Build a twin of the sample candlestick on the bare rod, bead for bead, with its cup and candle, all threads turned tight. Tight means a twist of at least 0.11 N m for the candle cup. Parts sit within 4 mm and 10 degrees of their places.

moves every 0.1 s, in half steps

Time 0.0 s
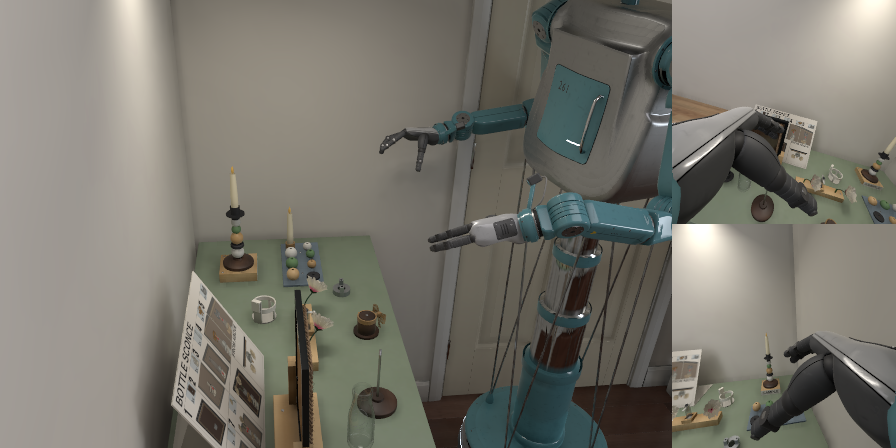C529 R550680682451558435413465534096t515488623i521606624m504606625e664647712 L565659533445556562579509561096t515512623i521394624m504394625e677651540

hold
B503502503
B509509510
B518518519
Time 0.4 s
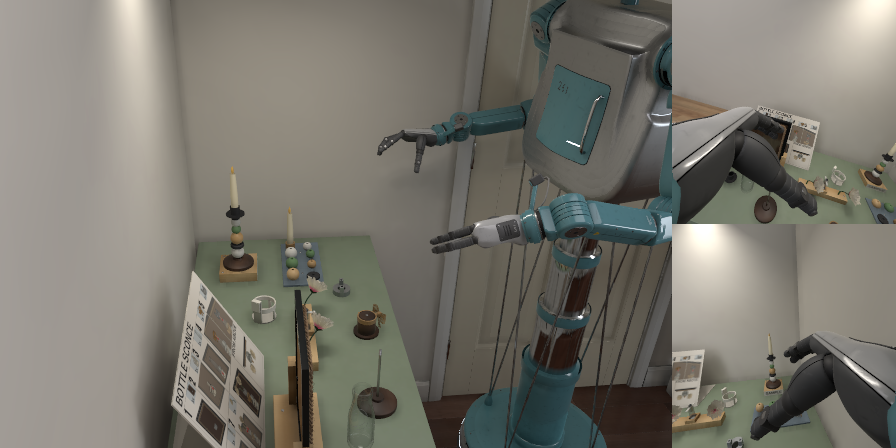C529 R547680677452558434412465533096t515488623i521606624m504606625e662647710 L565659529444556561578510562096t515512623i521394624m504394625e677651538

B527527528
B534534536
B539539541
B542543544
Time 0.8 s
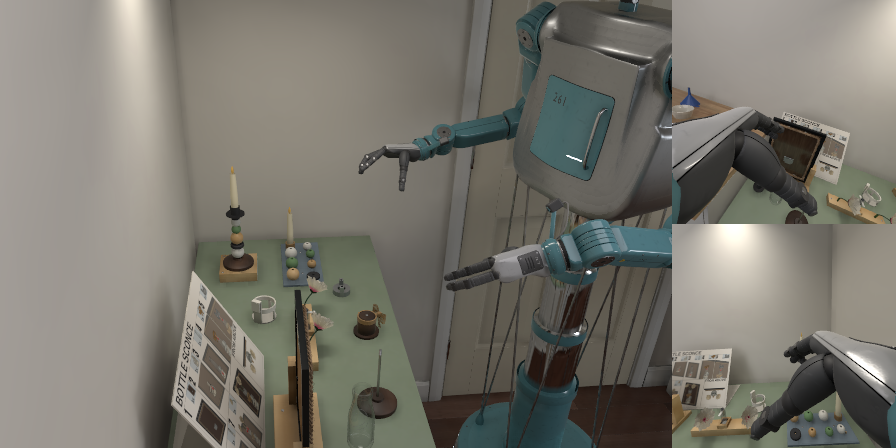C529 R533680642460558429409465522096t515488623i521606624m504606625e644647691 L567659496437556554570509571096t515512623i521394624m504394625e678651521

B543544546
B543543546
B540541543
B536537539
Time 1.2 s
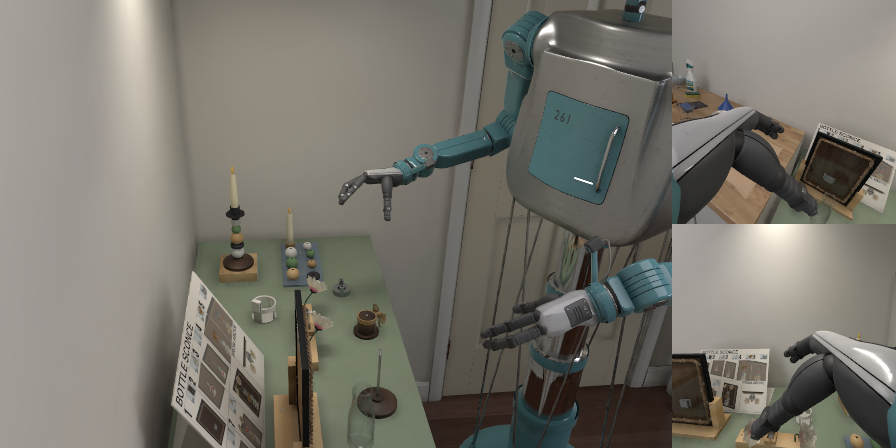C529 R521680598471558424407465509096t515488623i521606624m504606625e625647662 L576660458431556545559509580096t515512623i521394624m504394625e682651499

B530530532
B522522524
B514514515
B505505506
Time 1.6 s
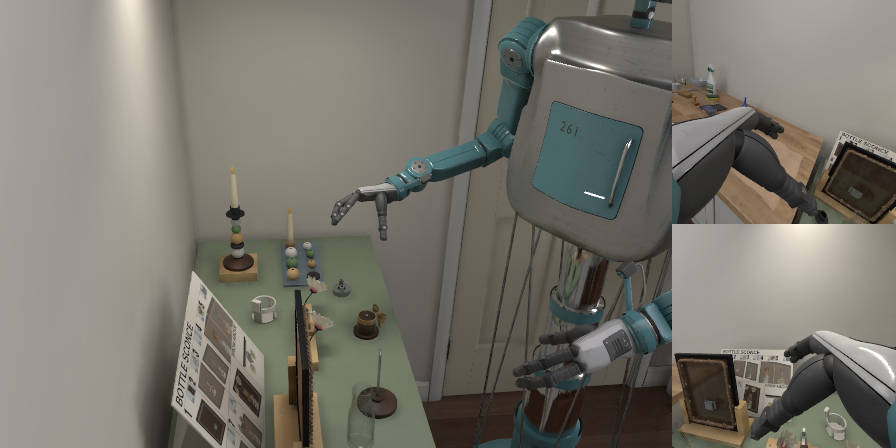C529 R518680577476558422406465503096t515488623i521606624m504606625e616647645 L582660441428556541554509584096t515512623i521394624m504394625e686651487

hold
hold
hold
hold
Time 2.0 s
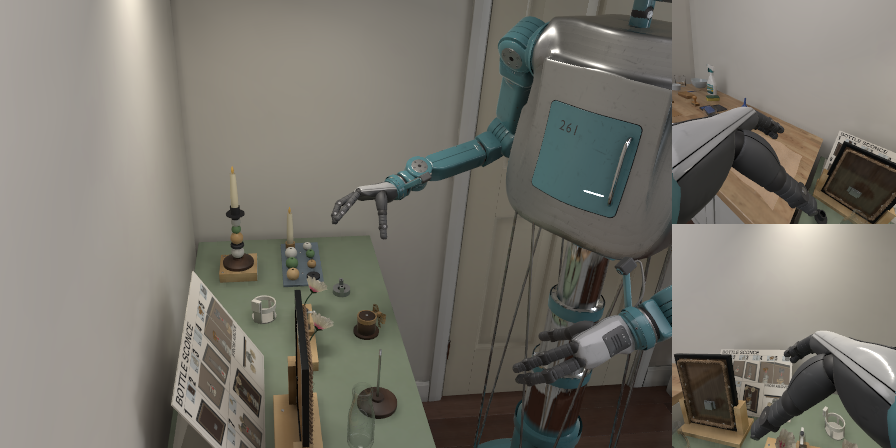C529 R518680579476558422406465503096t515488623i521606624m504606625e616647645 L582659443428556540554510583096t515512623i521394624m504394625e686651487

hold
hold
hold
hold
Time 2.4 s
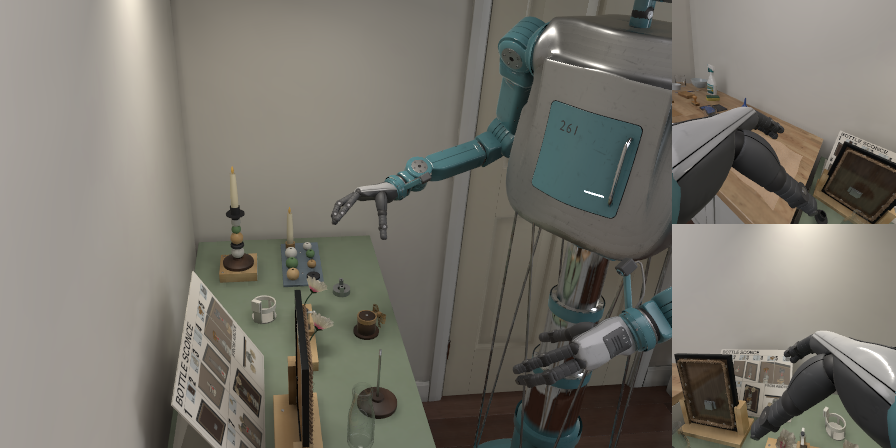C529 R518680578476558422406465503096t515488623i521606624m504606625e616647645 L582659443428556541554509584096t515512623i521394624m504394625e686651487

hold
R485512526495504485500 L491496511509500499500
R468522558490510468500 L482492529519498497500
R452526580487514458500 L472490547526498495500
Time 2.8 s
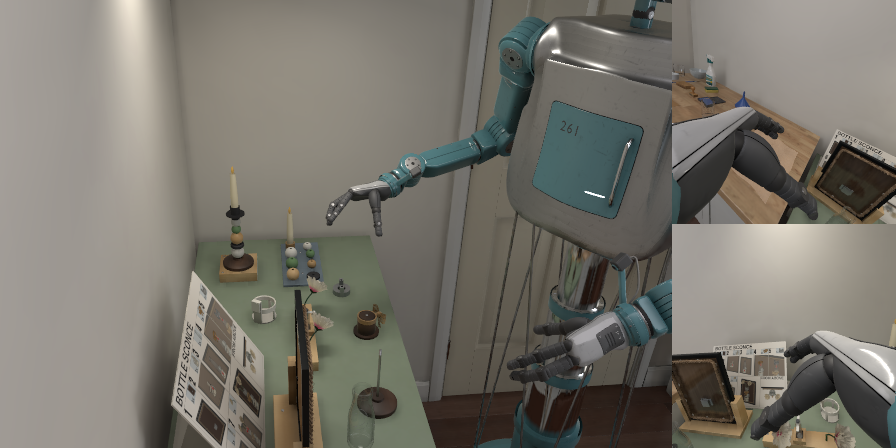C529 R514683586481557420402480509096t515488623i521606624m504606625e613646646 L579658447428553545553501585096t515512623i521394624m504394625e684651488

R443524587486518455500 L467490554529498492500
R438518589489524454500 L466496557528496490500
R435512586490528455500 L468500558524494488500e479502509
R431506584494532456500 L469504561518494488500e493498495
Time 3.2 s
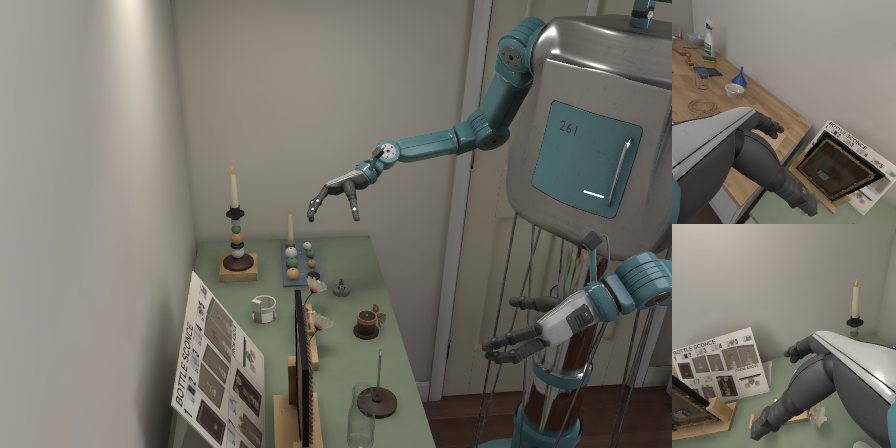C529 R500686604486556418405515527096t515488623i521606624m504606625e602644650 L572657459430549552550481585096t515512623i521394624m504394625e677653492

R429502583497536460500 L469506561513492488500e495496491
R428498581500540463500 L469510561509492489500e488500504
R427494578503542467500 L471512561505494489500e484502508
R428488576508544471500 L470512563499494493500e486502507
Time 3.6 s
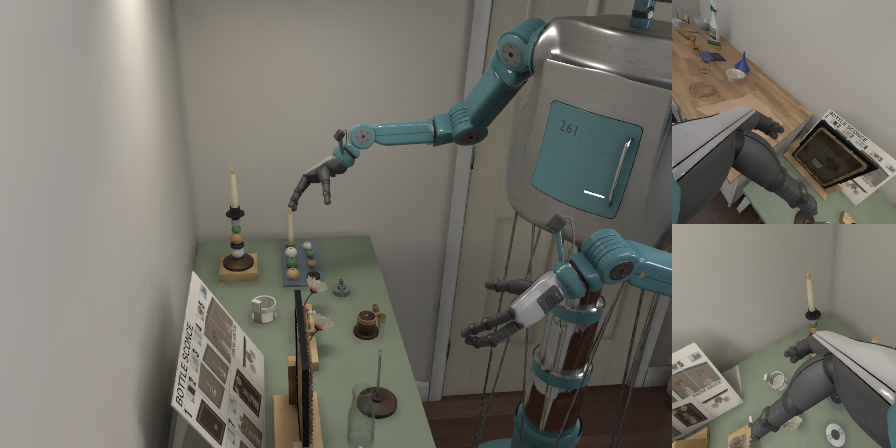C529 R484685622478561424424538552096t515488623i521606624m504606625e589641650 L565660473432552551543472586096t515512623i521394624m504394625e675652492

R430484575514546476500 L472510564492496494500e488500502
R436478571519548480500 L474508563486498497500e490498498
R440472566521548485500 L474506563483500499500e491496496
R445466562525548491500 L477504566480504502500e490496494
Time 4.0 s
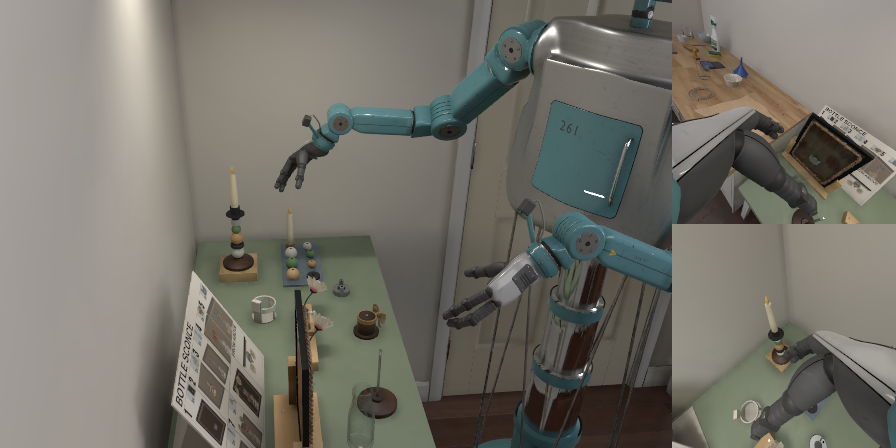C529 R470681638463574443453538580096t515488623i521606624m504606625e575637648 L559662487432558544542481589096t515512623i521394624m504394625e673652492

R448458559529546497500 L479502567477506504500e489498495
R453446552532544500500 L481500568475508507500e488500504
R458434545534544505500 L483496569475510509500e488500504
R464424535535542510500 L488494562477510508500e490500509
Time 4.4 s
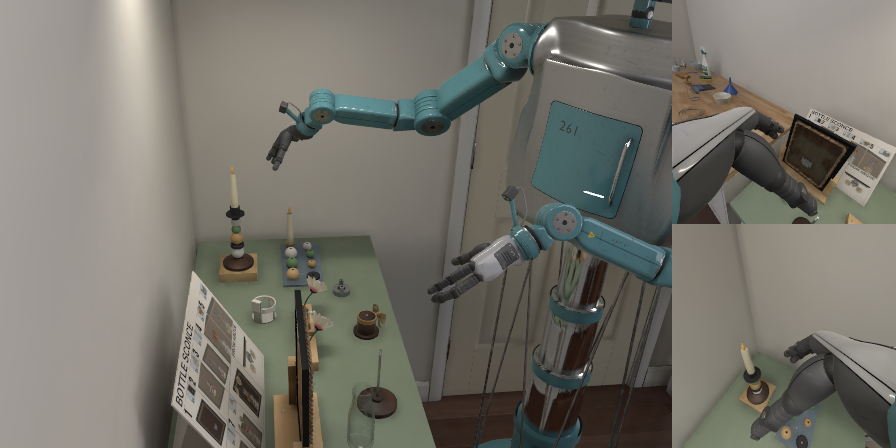C529 R460669651448582477483516597096t515488623i521606624m504606625e563632643 L556661501431563537547500588096t515512623i521394624m504394625e670652492

R470420526532536511500 L490494550480510507500e493504517
R478434517527528509500 L493496538484508507500e498504516
R487454510519518508500 L496498526490506504500
R494476504509508504500 L499500513
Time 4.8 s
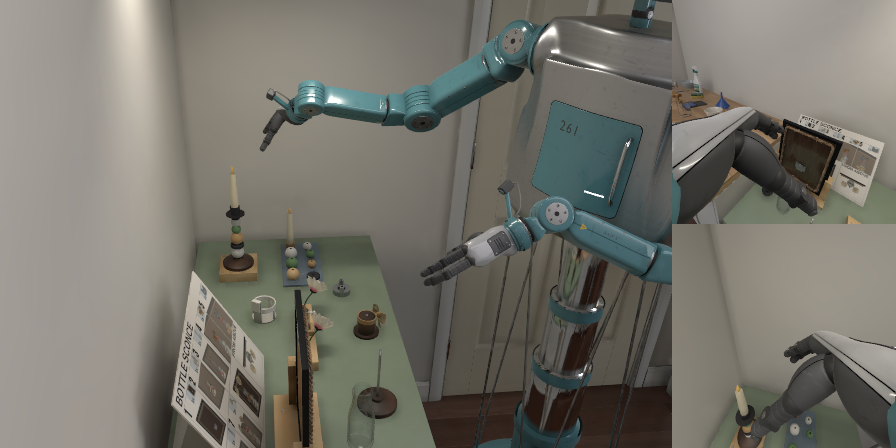C529 R455656655441581501501499600096t515488623i521606624m504606625e556628639 L554661508430564534552511585096t515512623i521394624m504394625e669653495

hold
L502500501500500500500
R501500498500500500500
L500500500
hold
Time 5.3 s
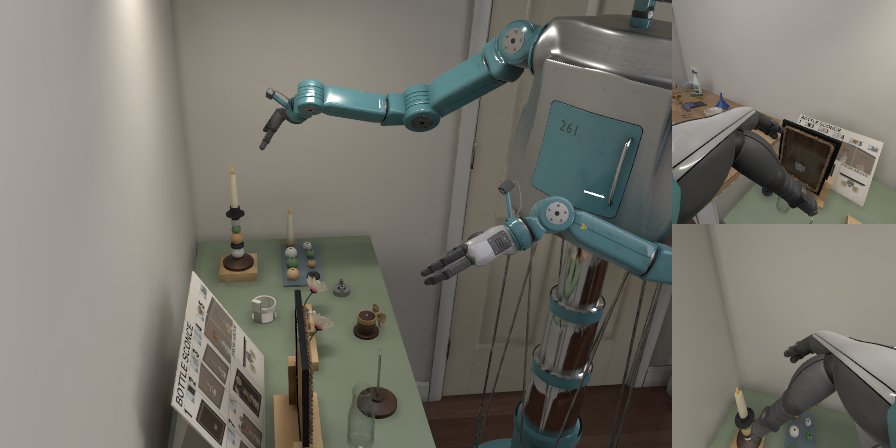C529 R455655655441581502501499600096t515488623i521606624m504606625e555628638 L554661508431564534552511585096t515512623i521394624m504394625e669653496

R500502500
R500506500e500508494 L500504500
R500512500e500518489 L500512500e500512500
R498518499e501528487 L500520500e500520500
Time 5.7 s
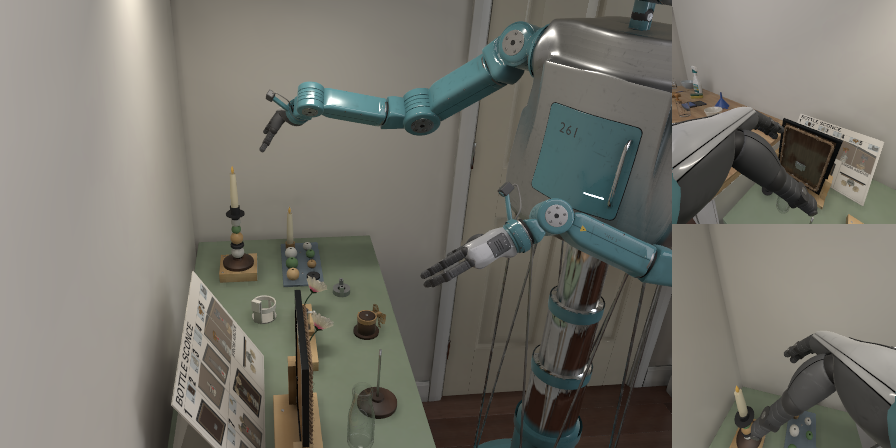C529 R455657655441581502501499600096t515488623i521606624m504606625e556630637 L554662508430564534552511585096t515512623i521394624m504394625e669654496

R498524499e501534487 L500526500e500526500
R500532500e501540487 L500532500e501532498
R500540500e501546487 L500538500e500538500
R500546500e501550487 L500544500e502542501
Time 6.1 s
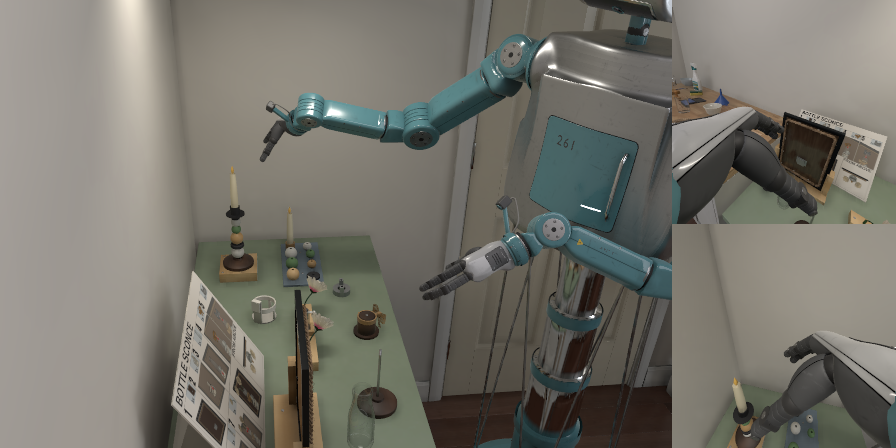C529 R455665655441581502501499600096t515488623i521606624m504606625e556638634 L554670508431564534552511585096t515512623i521394624m504394625e669661496

R500552500e501552487 L500552500e503544503
R500548500e500550489 L498550499e502544501
R500544500e499548491 L498544499e500542500
R500542500e499546491 L500540500e500542500
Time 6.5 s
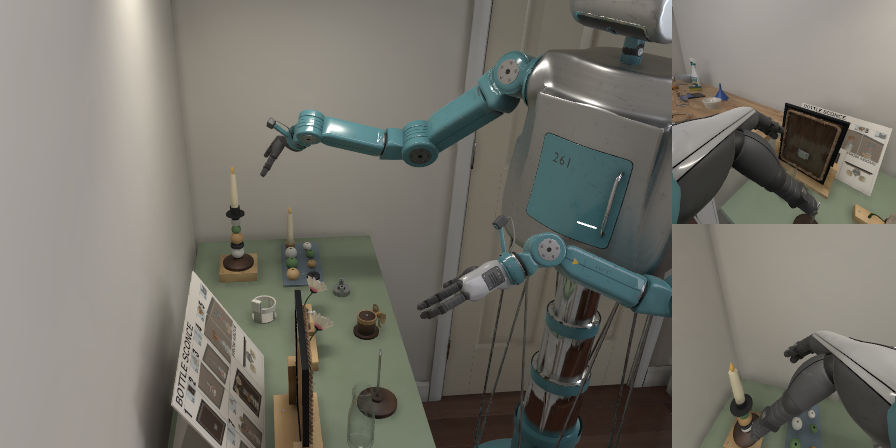C529 R455674655441581502501499600096t515488623i521606624m504606625e556649632 L554680508431564534552511585096t515512623i521394624m504394625e669670496

R500542500e500546494 L502540501e500542500
R500542500e500546494 L500542500e500542500
R500538500e499544493 L500540500e498542499
R500540500e499546493 L500540500e500542500
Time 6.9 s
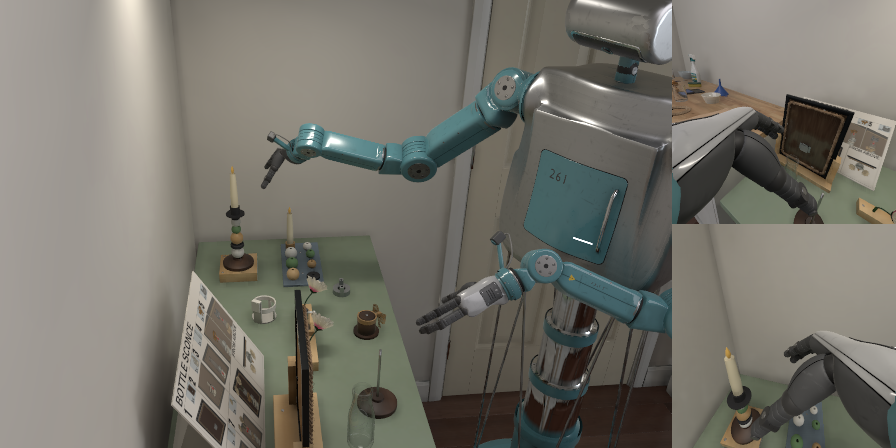C529 R455684655441581502501499600096t515488623i521606624m504606625e556659630 L554690508430563534552511585096t515512623i521394624m504394625e670679496

R500540500e499546493 L500540500e499542497
R500542500e499546493 L500544500e501542498
R500540500e499544493 L500542500e500542500
R500540500e498544495 L500540500e500542500
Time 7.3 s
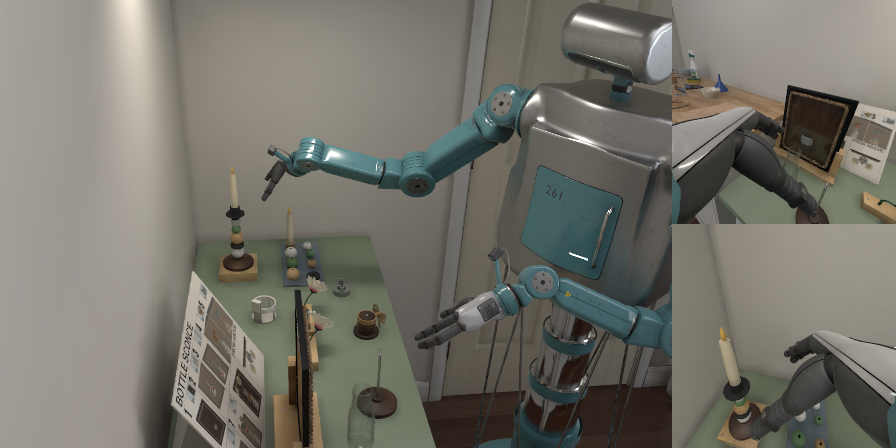C529 R455692655441581502501499600096t515488623i521606624m504606625e556669629 L554698508431564534552511585096t515512623i521394624m504394625e670688496

R500540500e498544495 L500538500e498542499
R500544500e499546493 L500542500e500542500
R500542500e499546493 L500542500e500542500
R500540500e499546493 L500540500e498542499
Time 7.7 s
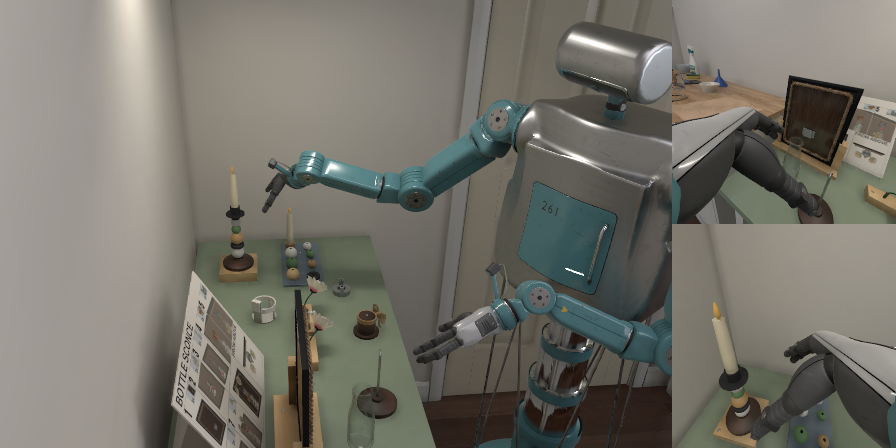C529 R455702655441581502501499600096t515488623i521606624m504606625e555679628 L554708508431564534552511585096t515512623i521394624m504394625e669698496

R500538500e499544493 L500538500e499542497
R498538499e498544495 L500538500e498542499
R500542500e499546493 L500542500e498544499
R500544500e499548491 L500544500e500544500
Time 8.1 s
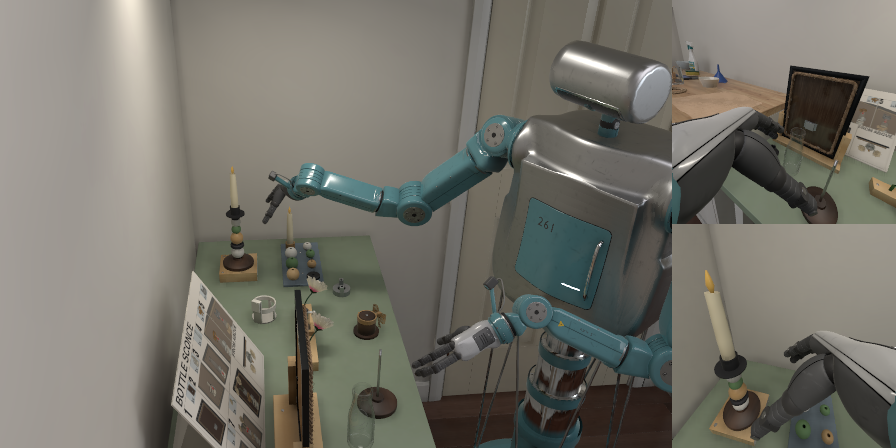C529 R455710655441581502501499600096t515488623i521606624m504606625e555688626 L554715508430564534552511585096t515512623i521394624m504394625e669707495

R500540500e499546493 L500542500e498544499
R500540500e497546492 L500540500e498544499
R500542500e497548490 L500540500e498544499
R500544500e497548490 L500544500e498544499
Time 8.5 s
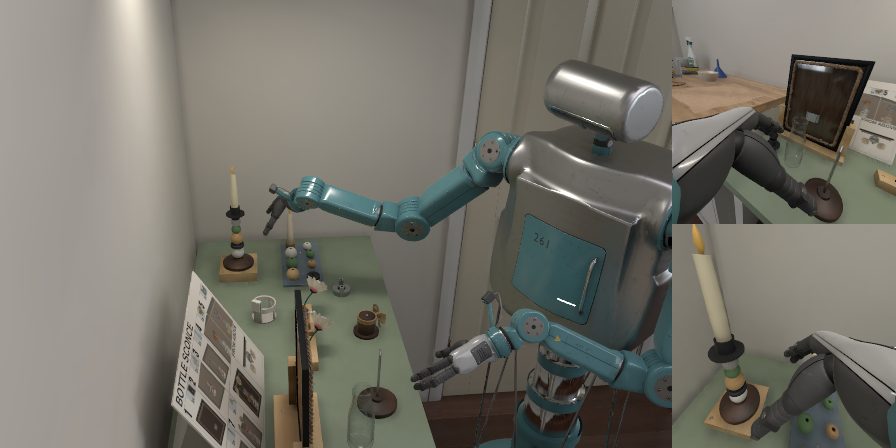C529 R455720655441581502501499600096t515488623i521606624m504606625e555699624 L554725508431564534552511585096t515512623i521394624m504394625e669716495

R500540500e497548492 L500542500e498544499
R501542498e497548490 L500544500e500544500
R500542500e498548488 L500542500e498544499
R500542500e496548488 L500540500e498544499
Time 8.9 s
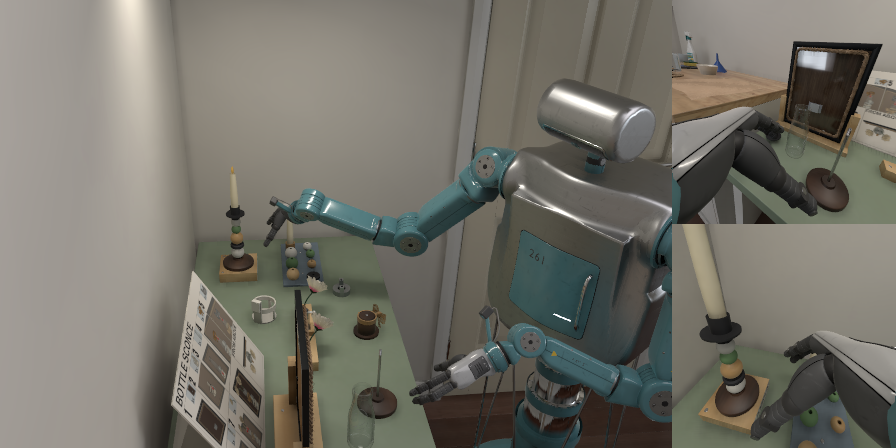C529 R455729655441581502501499600096t515488623i521606624m504606625e554709622 L554735508431564534552511585096t515512623i521394624m504394625e669726495

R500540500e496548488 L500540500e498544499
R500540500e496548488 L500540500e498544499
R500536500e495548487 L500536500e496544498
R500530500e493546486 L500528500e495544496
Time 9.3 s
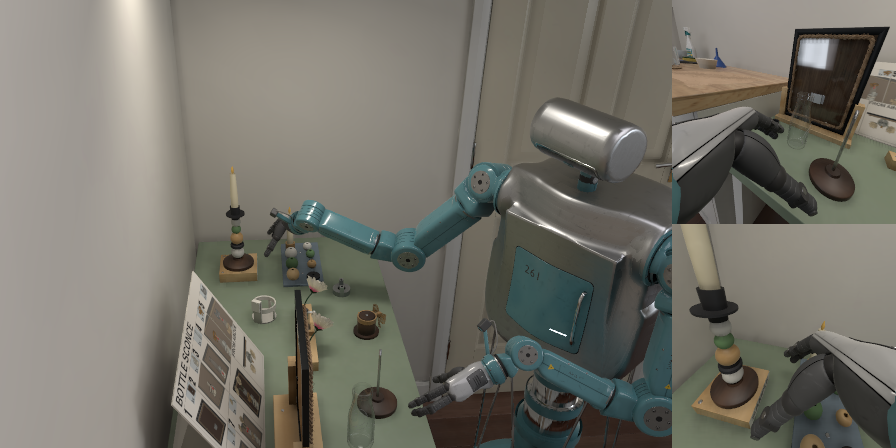C529 R455738655441581502501499600096t515488623i521606624m504606625e553720619 L554743508431564534552511585096t515512623i521394624m504394625e669736495

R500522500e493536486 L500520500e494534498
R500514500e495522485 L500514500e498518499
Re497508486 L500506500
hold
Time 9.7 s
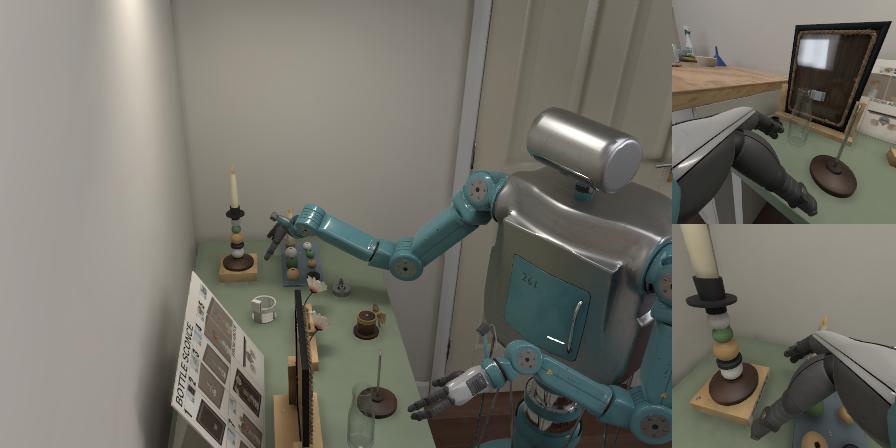C529 R455740655441581502501499600096t515488623i521606624m504606625e552725616 L554745508430563534552512585096t515512623i521394624m504394625e668740494

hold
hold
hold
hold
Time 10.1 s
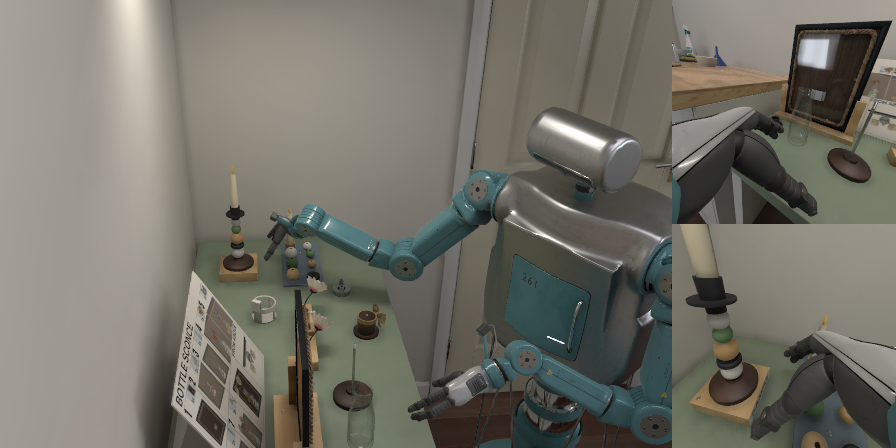C529 R455740655441581502501499600096t515488623i521606624m504606625e552725616 L554745508430564534552511585096t515512623i521394624m504394625e668740494

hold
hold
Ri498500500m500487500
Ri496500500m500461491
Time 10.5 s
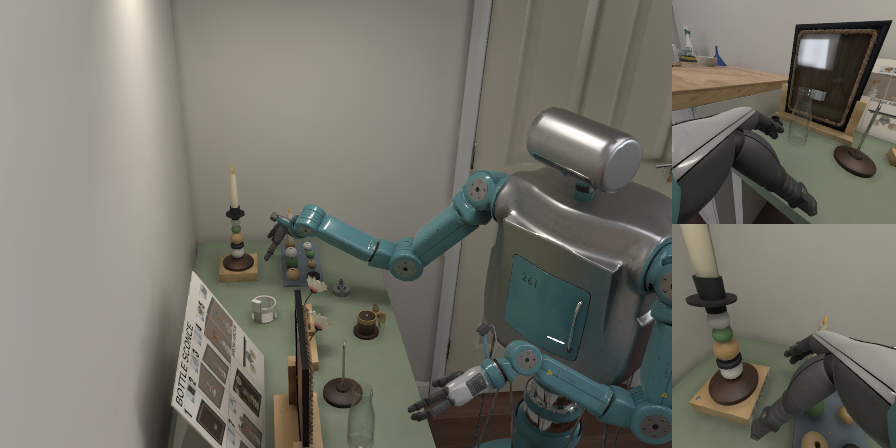C529 R455740655441581502501499600096t515488623i520606624m504598625e552725616 L554745508431564534552511585096t515512623i521394624m504394625e668740494

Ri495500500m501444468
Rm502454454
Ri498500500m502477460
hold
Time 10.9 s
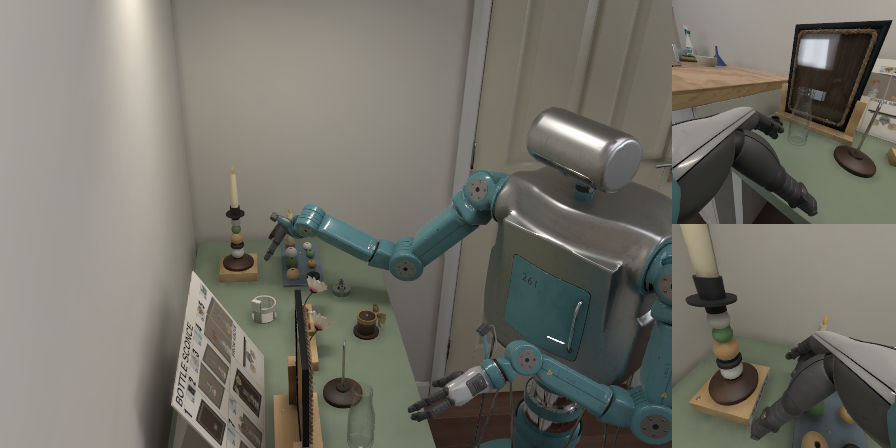C529 R455740655441581502501499600071t515488623i516605624m506544578e552725616 L554745508431564534552511585096t515512623i521394624m504394625e668740494

hold
hold
R506490507500508500500t500504501i500496501m500500499 L482502523505506509500t500496501i500504501m500504500
R513482512499516502500t500510501i500490501 L466506540510514517500t500490501i500510501m500510500
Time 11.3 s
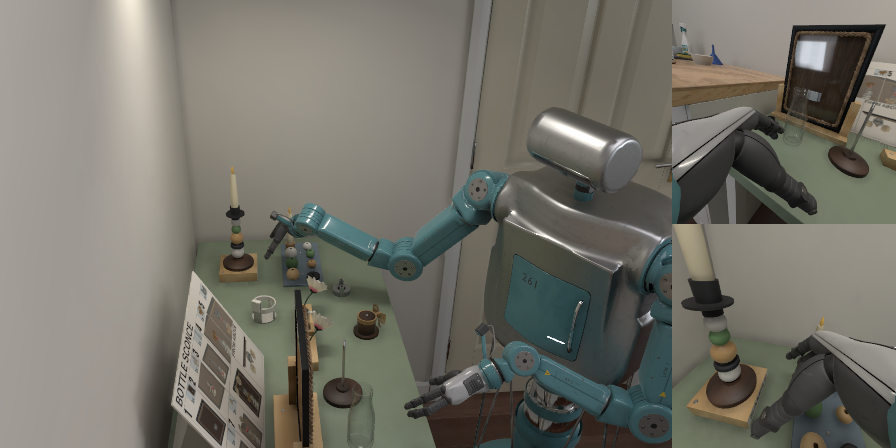C529 R456738656441581504505499600068t515490624i516603625m506544575e552725616 L552745512429560537554512583096t515510624i521397625m504396625e667740495

R522492524499524502500t500512501i500489501 L466516529511516520500t500490501i500512501m500512500
R529510534500528500500t500513500i500487500 L475522507512512518500t500488500i500512500m500512500
R532522537502530501500t500512500i500487500 L488516497508506512500t500488500i500511500m500512500
R532528539501530503500t500503500i500496500 Lt500488500i500511500m500512500
